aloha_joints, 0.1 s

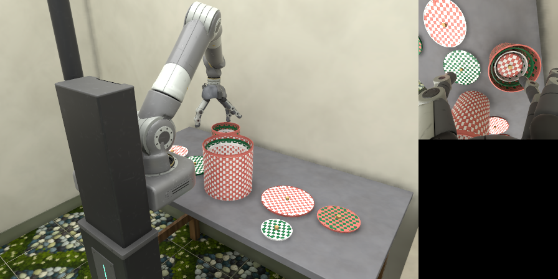R joints 3 37 32 93 -39 68 40, 602 209 189, -3 2 -100, 91 -41 -4, 139, tips 0 -83 176, 30 124 157, 0 80 179, -30 124 157. Torso joints 773. Base. Camera -487 -698 718, 69 60 -41, 64 -77 -3
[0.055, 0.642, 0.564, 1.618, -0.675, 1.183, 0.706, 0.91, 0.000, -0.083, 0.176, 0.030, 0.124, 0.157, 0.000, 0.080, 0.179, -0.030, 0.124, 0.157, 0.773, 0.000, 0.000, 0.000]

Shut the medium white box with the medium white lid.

[0.106, 0.562, 0.572, 1.674, -0.637, 1.198, 0.692, 0.80, 0.000, -0.074, 0.176, 0.030, 0.125, 0.157, 0.000, 0.069, 0.179, -0.030, 0.124, 0.158, 0.773, 0.000, 0.000, -0.001]
